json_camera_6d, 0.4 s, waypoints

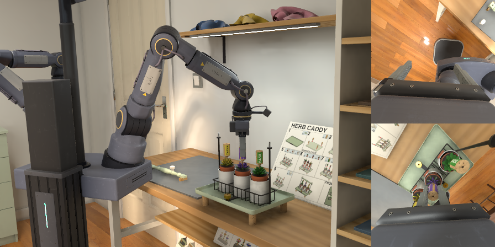R 205 104 1453, 4 99 17, -14 17 -97, 23. L -563 -64 1849, 4 99 17, 92 3 -39, 110. Base. Camera 564, -4 -99 -17
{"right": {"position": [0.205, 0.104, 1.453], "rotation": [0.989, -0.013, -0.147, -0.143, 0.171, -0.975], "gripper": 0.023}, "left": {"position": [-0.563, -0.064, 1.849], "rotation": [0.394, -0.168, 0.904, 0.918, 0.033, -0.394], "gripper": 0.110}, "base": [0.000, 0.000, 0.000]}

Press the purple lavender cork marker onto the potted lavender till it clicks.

{"right": {"position": [0.205, 0.105, 1.453], "rotation": [0.989, -0.012, -0.147, -0.143, 0.171, -0.975], "gripper": 0.045}, "left": {"position": [-0.563, -0.064, 1.849], "rotation": [0.394, -0.169, 0.903, 0.918, 0.033, -0.394], "gripper": 0.110}, "base": [0.000, 0.000, 0.000]}
